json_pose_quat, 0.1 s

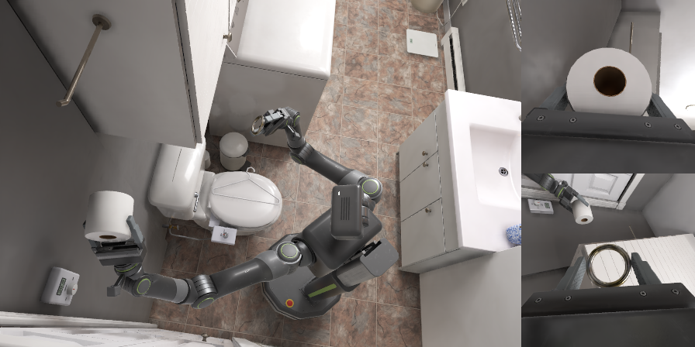R 492 95 1405, -8 83 55, -16 -56 82, 70. L 412 653 1582, 57 -18 80, -55 -81 21, 100. Camera 44 569 2459, 27 -31 -91, -61 -78 9
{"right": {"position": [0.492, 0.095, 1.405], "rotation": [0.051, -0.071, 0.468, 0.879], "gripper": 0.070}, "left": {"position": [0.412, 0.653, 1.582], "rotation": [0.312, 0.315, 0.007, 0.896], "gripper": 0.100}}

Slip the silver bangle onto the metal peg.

{"right": {"position": [0.492, 0.095, 1.424], "gripper": 0.061}, "left": {"position": [0.412, 0.653, 1.603], "rotation": [0.312, 0.314, 0.007, 0.897], "gripper": 0.098}}
